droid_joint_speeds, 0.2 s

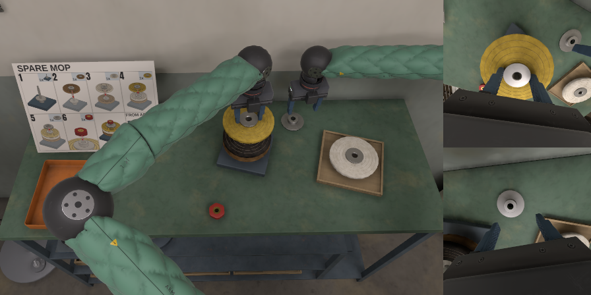R joints 118 38 -117 101 -70 78 -112, 787 -162 95, 1 0 -100, -20 -98 0, 76. L joints 119 31 -105 100 113 -86 54, 752 49 191, 0 0 -100, -20 -98 0, 55. Torso joints 454. Camera 195 330 1007, 50 -18 -85, -35 -94 -1

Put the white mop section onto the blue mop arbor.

[0.22, 0.29, 0.01, 0.41, 0.03, 0.10, 0.13, 0.31, 0.13, 0.16, 0.06, 0.01, 0.10, -0.18, -0.11, 0.59, -0.003]
